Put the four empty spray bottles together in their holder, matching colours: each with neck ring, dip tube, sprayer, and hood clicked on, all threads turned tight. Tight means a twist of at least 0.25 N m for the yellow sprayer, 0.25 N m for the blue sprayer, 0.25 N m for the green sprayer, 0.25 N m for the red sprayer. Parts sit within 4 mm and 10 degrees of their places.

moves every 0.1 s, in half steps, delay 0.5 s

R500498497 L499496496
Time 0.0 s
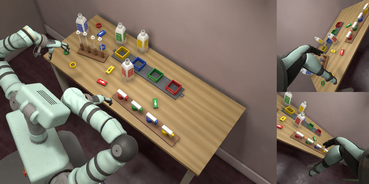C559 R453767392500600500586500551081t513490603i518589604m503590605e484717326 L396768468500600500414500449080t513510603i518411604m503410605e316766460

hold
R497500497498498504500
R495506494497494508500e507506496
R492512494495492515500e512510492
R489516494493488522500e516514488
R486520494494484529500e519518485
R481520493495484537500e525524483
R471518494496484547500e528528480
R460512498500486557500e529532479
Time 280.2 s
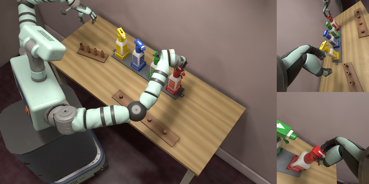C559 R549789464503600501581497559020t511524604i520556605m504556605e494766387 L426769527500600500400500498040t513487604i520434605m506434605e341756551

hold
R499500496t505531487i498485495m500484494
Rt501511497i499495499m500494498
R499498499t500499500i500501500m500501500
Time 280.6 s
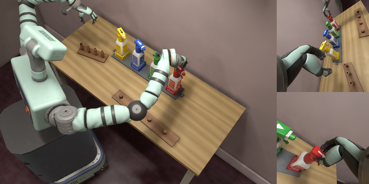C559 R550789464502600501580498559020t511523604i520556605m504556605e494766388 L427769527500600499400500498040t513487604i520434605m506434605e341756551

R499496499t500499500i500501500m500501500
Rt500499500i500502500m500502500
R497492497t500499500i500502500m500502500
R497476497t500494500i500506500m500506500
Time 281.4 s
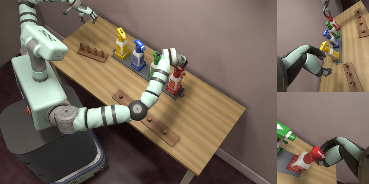C559 R550788464502600500580499559026t511520604i520558605m504559605e494765388 L427769527500600500400500498040t513487604i520434605m506434605e341755550

R460446474
R462462475500500503500
R467478478
R481490488
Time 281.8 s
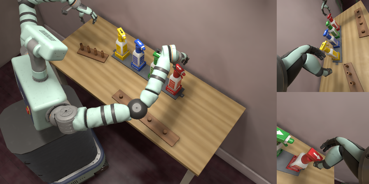C559 R548780463502600501581498559049t512509604i520570605m505570606e494762388 L427769527500600500400500498040t513487604i520434605m506434605e341755550

hold
hold
hold
hold
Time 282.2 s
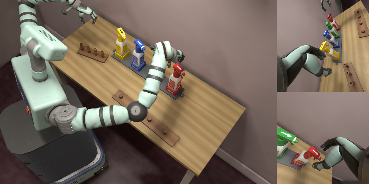C559 R540771458501600500581499559053t513506604i520572605m505572605e494757382 L427769527500600500400500498040t513487604i520434605m506434605e341755550

hold
R499496496
hold
hold
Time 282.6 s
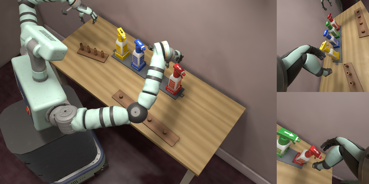C559 R539770457500600500581500559053t513506604i520572605m505572605e494756380 L427769527500600500400500498040t513487604i520434605m506434605e341755550

hold
hold
hold
hold
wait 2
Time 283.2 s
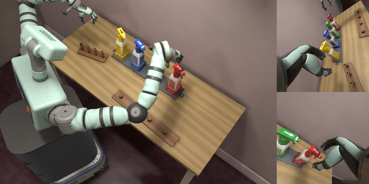C559 R539770457500600500580500559053t513506604i520572605m505572605e494756380 L427769527500600500400500498040t513487604i520434605m506434605e341755550

hold
hold
hold
hold
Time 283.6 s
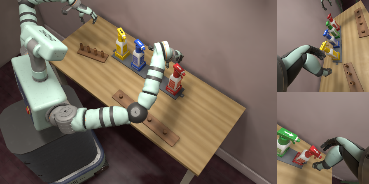C559 R539770457500600500580500559053t513506604i520572605m505572605e494756380 L427769527500600500400500498040t513487604i520434605m506434605e341755550

hold
hold
hold
hold
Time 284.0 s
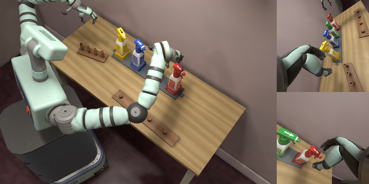C559 R539770457500600500580500559053t513506604i520572605m505572605e494756380 L427769527500600500400500498040t513487604i520434605m506434605e341755550

done
